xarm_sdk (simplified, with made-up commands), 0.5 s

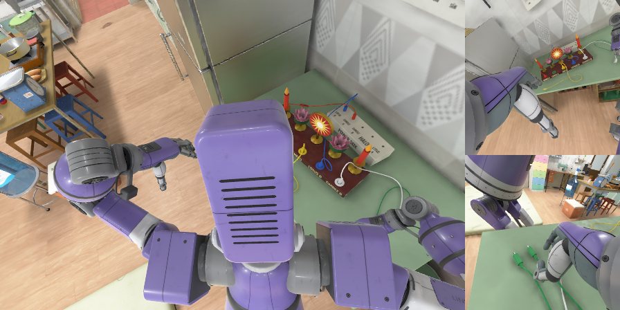R 171 -331 33, -39 4 -92, 10 99 0, 16, tips 17 25 106, 17 69 108, 6 44 74, -10 40 66. L 267 217 429, 0 0 -100, -82 57 0, 96, tips 15 12 123, 21 -106 124, 4 -106 125, -13 -107 122. Base. Camera 28 -32 924, 49 19 -85, 8 -98 -17
right.set_servo_cartesian([171.2, -331.4, 33.2, 179.9, -22.9, 174.3])
right.set_gripper_position(143)
right.move_thumb(17.3, 25.0, 106.2)
right.move_index(17.0, 68.9, 107.8)
right.move_middle(6.2, 43.6, 74.4)
right.move_ring(-9.9, 40.1, 65.9)
left.set_servo_cartesian([267.4, 217.3, 429.2, -179.8, -0.1, -124.8])
left.set_gripper_position(850)
left.move_thumb(15.1, 12.1, 123.1)
left.move_index(21.1, -105.7, 124.2)
left.move_middle(4.0, -106.2, 125.3)
left.move_ring(-12.5, -106.9, 121.5)
base.move(0.0, 0.0, 0.0)

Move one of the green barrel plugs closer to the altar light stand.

right.set_servo_cartesian([160.1, -321.2, 30.1, 179.9, -22.9, 174.3])
right.move_index(17.3, 69.1, 107.3)
right.move_middle(6.0, 43.5, 74.4)
right.move_ring(-9.9, 40.1, 65.2)
